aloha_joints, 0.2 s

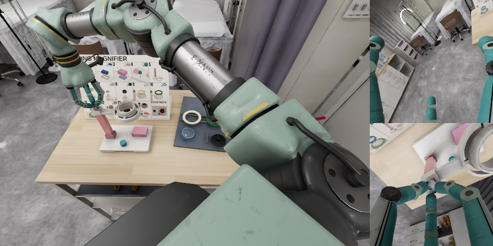R joints 106 7 -120 52 -89 96 20, 630 -82 1026, -1 0 -100, -98 19 1, 12, tips 0 -14 146, 12 8 146, -13 7 146. L joints -39 28 82 132 -85 71 -156, 259 476 1121, 96 -27 -10, -28 -94 -19, 142, tips 0 82 147, 71 -41 147, -71 -41 147. Torso joints 387. Base. Head -40 49. Camera 84 -48 1419, 50 -42 -75, -64 -77 0
[-0.688, 0.494, 1.439, 2.296, -1.479, 1.245, -2.730, 1.00, 0.000, 0.082, 0.147, 0.071, -0.041, 0.147, -0.071, -0.041, 0.147, 1.855, 0.120, -2.086, 0.907, -1.546, 1.669, 0.345, 0.09, 0.000, -0.014, 0.146, 0.012, 0.008, 0.146, -0.013, 0.007, 0.146, 0.387, 0.000, 0.000, 0.000, -0.697, 0.851]

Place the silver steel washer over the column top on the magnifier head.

[-0.688, 0.494, 1.438, 2.295, -1.479, 1.245, -2.730, 1.00, 0.000, 0.082, 0.147, 0.071, -0.041, 0.147, -0.071, -0.041, 0.147, 1.850, 0.121, -2.085, 0.912, -1.547, 1.663, 0.351, 0.00, 0.000, -0.010, 0.144, 0.006, 0.004, 0.143, -0.006, 0.003, 0.143, 0.387, 0.000, 0.000, 0.000, -0.697, 0.851]
